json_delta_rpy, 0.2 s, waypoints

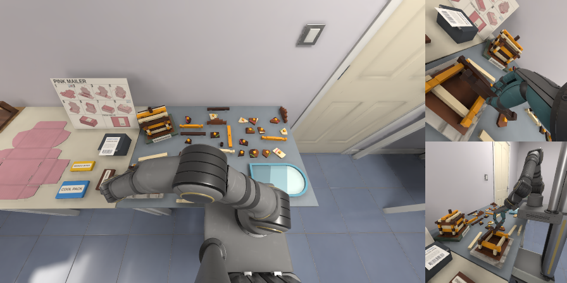R 215 453 136, 0 0 -100, 100 2 0, 10, tips 13 28 105, 18 50 106, 4 51 105. Base. Head 0 58. Camera 8 160 745, 53 0 -85, 0 -100 0

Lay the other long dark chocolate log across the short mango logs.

{"arm": {"position": {"x": -31.7, "y": 48.1, "z": -25.7}, "rotation": {"roll": 0.3, "pitch": -0.6, "yaw": 0.4}, "grip": 0.00, "thumb": {"thumb_x": 1.3, "thumb_y": 8.9, "thumb_z": -2.3}, "index": {"index_x": -0.1, "index_y": -6.4, "index_z": -2.6}, "middle": {"middle_x": 0.1, "middle_y": -2.7, "middle_z": -1.0}}, "base": {"forward": 0.1, "left": 0.0, "turn_left": 0.0}, "head": {"pan": -0.1, "tilt": -0.3}}
